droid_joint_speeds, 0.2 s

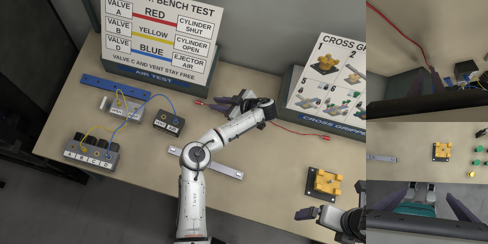R joints 128 22 -85 107 -50 97 -91, 302 -46 1118, 0 0 -100, 0 -100 0, 128. L joints 87 25 -96 61 50 -101 -67, 628 377 899, 14 69 -71, -98 20 0, 25. Torso joints 317. Base. Camera 130 309 2024, 31 13 -94, 39 -92 1

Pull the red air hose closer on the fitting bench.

[-0.01, 0.00, 0.00, -0.01, 0.00, 0.00, -0.01, 0.00, 0.00, -0.05, -0.02, -0.09, 0.01, 0.00, -0.06, 0.81, 0.000, 0.000, 0.000, 0.00]
